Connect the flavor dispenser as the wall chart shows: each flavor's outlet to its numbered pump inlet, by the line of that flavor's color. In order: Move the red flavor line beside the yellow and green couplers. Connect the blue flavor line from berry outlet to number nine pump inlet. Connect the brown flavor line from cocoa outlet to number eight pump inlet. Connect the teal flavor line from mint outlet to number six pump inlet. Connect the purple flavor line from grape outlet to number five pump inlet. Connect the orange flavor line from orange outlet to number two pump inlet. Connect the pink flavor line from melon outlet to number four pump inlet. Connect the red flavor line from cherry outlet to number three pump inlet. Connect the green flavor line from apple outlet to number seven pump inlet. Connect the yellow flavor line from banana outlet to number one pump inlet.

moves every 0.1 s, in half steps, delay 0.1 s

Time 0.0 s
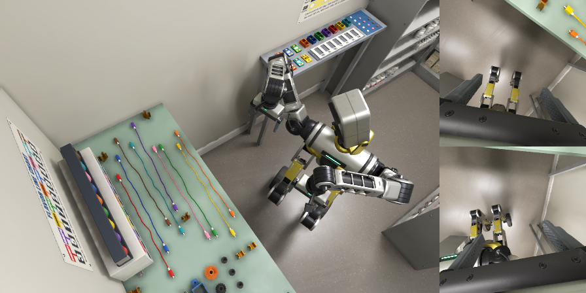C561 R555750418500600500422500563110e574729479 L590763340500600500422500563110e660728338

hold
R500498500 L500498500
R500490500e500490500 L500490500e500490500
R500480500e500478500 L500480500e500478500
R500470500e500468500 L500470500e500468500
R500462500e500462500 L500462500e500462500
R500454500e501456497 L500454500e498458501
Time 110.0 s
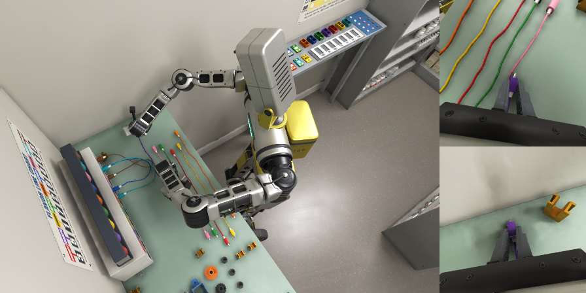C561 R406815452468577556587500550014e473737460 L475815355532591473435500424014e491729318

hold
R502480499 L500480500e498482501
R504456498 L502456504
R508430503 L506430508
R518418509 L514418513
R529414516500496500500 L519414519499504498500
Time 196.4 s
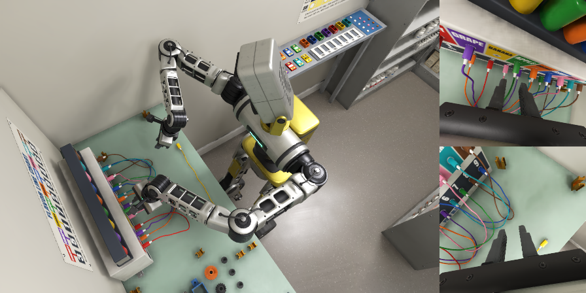C561 R446775404455590502506500600025e459712472 L433773336450587499445469577025e527720304

R528528524499538498500 L576516490492462497500
R529528525499538498500 L573520489490460498500
R531526524499538498500e492502481 L572520487489462497500
R532528522499538498500 L572522487491462496500
R530528523500540500500 L570520488491462496500
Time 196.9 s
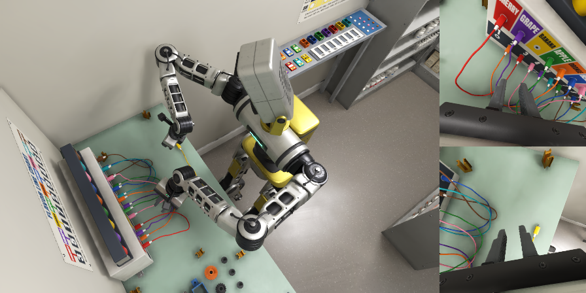C561 R455783411461590519543500590025e457714467 L457776334456586474421476556025e531715299

R528530524500540500500 L571520490491462496500
R528530524499538498500 L571520490491462496500
R528536524499538498500 L573520489493462495500
R527546522499538498500 L573520489492462493500
R522550516499534498500 L573520489492462493500e494506505
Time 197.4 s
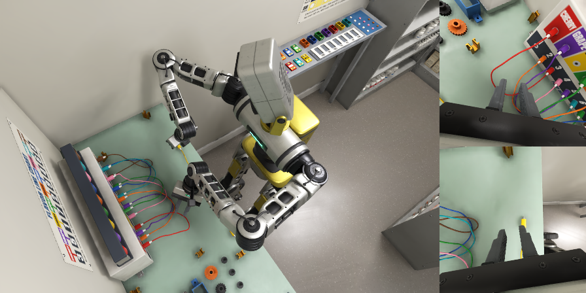C561 R463792418471590531573500569025e455718464 L476781331471584455405482526025e531715299

R515550512500526500500 L573520489492462493500e496506502
R510540506500518500500 L573520489494462492500e498500501
L573522489495462491500e496484509
L573520489494462492500e494472514
R500500500 L573518489495462491500e500484504
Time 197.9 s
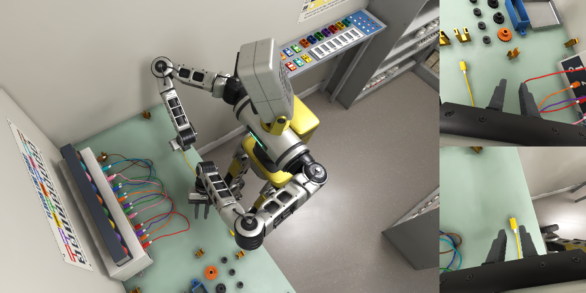C561 R466802420478590537586500552025e453724461 L494786328492582444401488496025e530715300

L573520489495462491500
L573524489495462491500e503506494
L570534491497464490500e501504497
L563542492499464489500e503520492
L554546494499466489500e502534490
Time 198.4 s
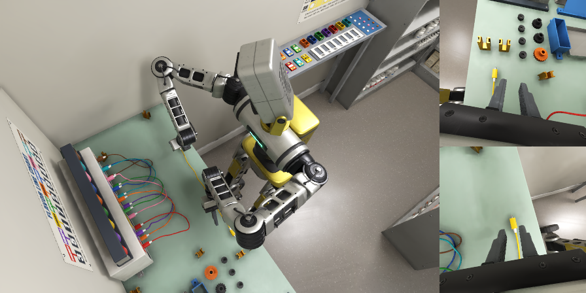C561 R466802420478591536586500552025e453724462 L514792325519579442408494462025e530714300

L541542496498472492500
L526530498498482496500
hold
hold
hold
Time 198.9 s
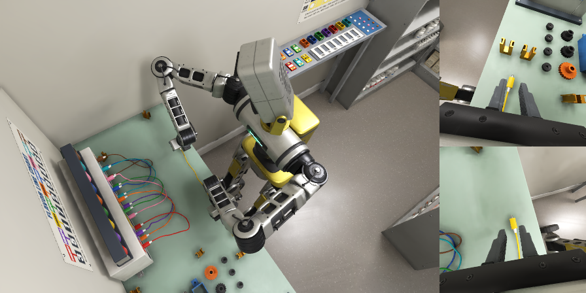C561 R466802420478591536586500552025e453724462 L525802324538576448419499441025e531721298

hold
R497520504500498500500 L505520493502506499500
R494540510 L510540488502512499500
R492548511500496500500 L511548487502512499500
R494546510 L508546489500510500500
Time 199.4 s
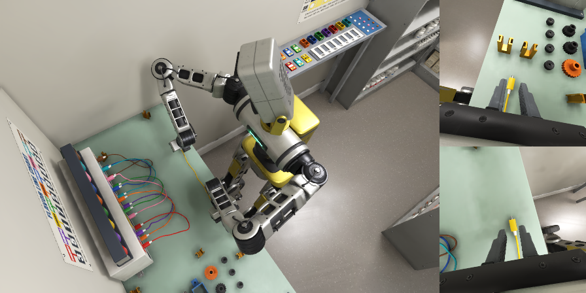C561 R466808422478591536585500553025e453726462 L526807322535577446416500445025e531723298

R497540506e502530508 L507542492500506500500
R497532504 L504534495
R499518503 L501518497
hold
R500500500
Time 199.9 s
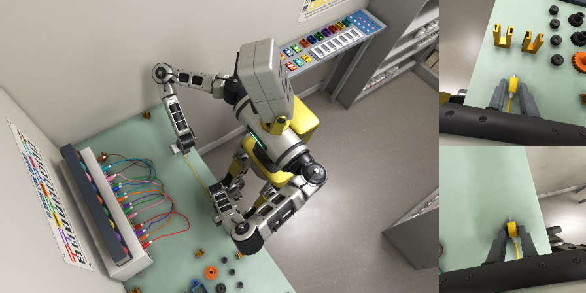C561 R465816423478591536584500554025e454732462 L527815321534577445414501449025e531729298

R500500500498500501475 L500500500500500500475
hold
R500500500500500500500
hold
hold
hold
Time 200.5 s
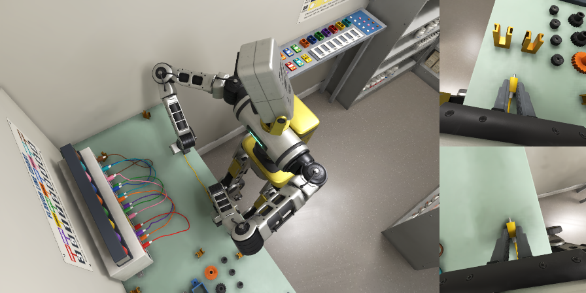C561 R465816423477591535584500554014e454732462 L527816321533577445414501449014e531729298

R500480500 L499482503
R501460497 L499460503
R503440496 L497440504
R503428492500498500500 L494428505500502500500
R492424481500484500500 L486426503500514500500
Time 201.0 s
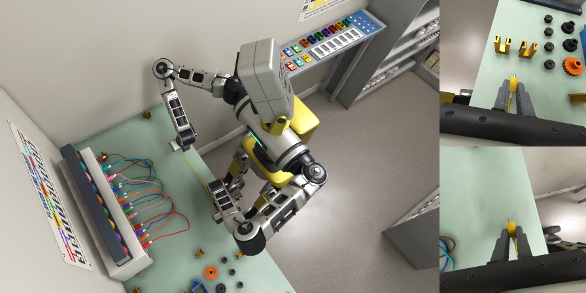C561 R465806422477591535584501554014e454728464 L527806321533577445414500449014e532724297

R481428469502470499500 L476430501500526500500
R476430463502464499500 L470432500499532498500
R475432461500464500500 L470432498499534498500
R477436460498462501500e503462489 L469436496498536501500
R479442455499462503500 L466444495499536503500
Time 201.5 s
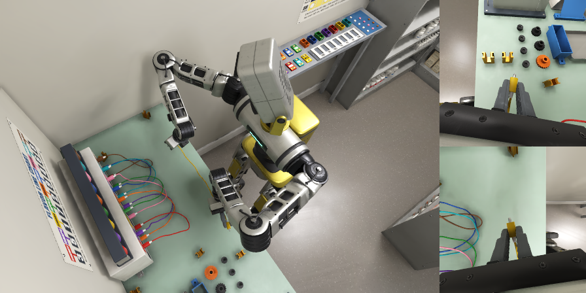C561 R460787413468591527566500575014e455719465 L520787321518577438404501473014e534710298

R480452445497462504500 L464452492499534503500
R482462440496464502500 L462456488499534503500
R484472431494464501500 L463464486499534503500
R486480426492464502500 L460470485500534504500
R488488421490464503500 L458476481501534506500
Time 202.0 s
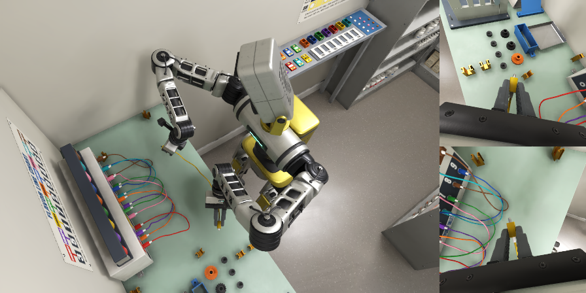C561 R455776397460591511536504593014e454712459 L510775319495577436400498505014e539700296

R489494420488464504500 L458480481501534506500e534480482
R491496419488462502500 L459482478501534506500e537482480
R491496419488462499500 L459482478501534506500
R489494418488464499500 L459484478502534508500
R489494418488464499500 L457486478504534507500
